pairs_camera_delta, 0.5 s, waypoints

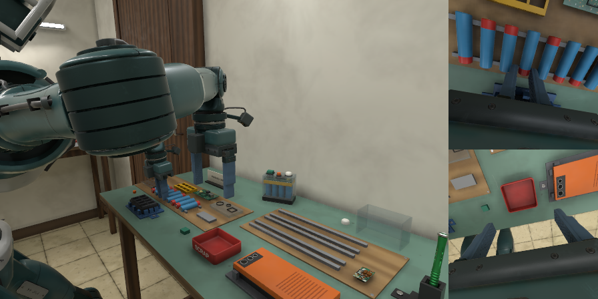R -25 74 564, 3 98 21, 62 15 -77, 99. L -204 153 893, 10 96 26, 63 14 -76, 20. Base. Camera 347, -3 -98 -21

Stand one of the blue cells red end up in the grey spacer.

R: position x=+0 y=+0 z=+0 | L: position x=+0 y=-2 z=-1 rotation rx=+0.0 ry=-0.5 rz=-0.1 grip=-11 | base forward=+0 left=+0 turn_left=+0.0
